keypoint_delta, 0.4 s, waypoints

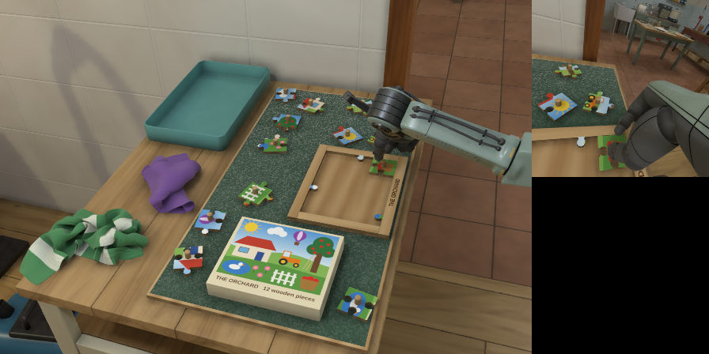R 232 787 1059, -21 95 25, 75 -1 66, 7, tips 19 37 148, 21 72 150, 8 54 76, -14 51 68. Camera 1674, -4 62 78, 100 6 0

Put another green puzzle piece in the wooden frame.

R502481629482497494492497511t500493500i499509499m500498512r501498511
